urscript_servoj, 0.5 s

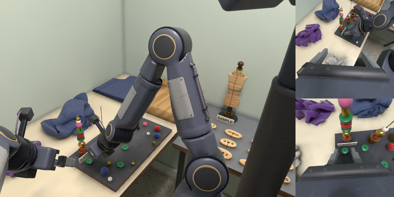R joints -11 27 -16 130 39 -23 140, 480 -246 852, 64 -12 -76, -18 -98 0, 41. L joints -6 21 23 104 8 39 -56, 441 -31 1028, 18 -63 -76, -96 -27 0, 110. Torso joints 458. Camera 35 284 1489, 33 -80 -51, -91 -40 3
servoj([-0.1911, 0.4687, -0.2724, 2.2631, 0.6882, -0.4074, 2.4354]) # right
rq_move(160) # right
servoj([-0.1002, 0.3605, 0.3955, 1.8201, 0.1399, 0.6753, -0.9728]) # left
rq_move(0) # left
set_torso([0.458])

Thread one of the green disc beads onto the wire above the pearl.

servoj([-0.1307, 0.5235, -0.2286, 2.2364, 0.6288, -0.4246, 2.4845]) # right
servoj([-0.0997, 0.3613, 0.3956, 1.8193, 0.1402, 0.6756, -0.9734]) # left
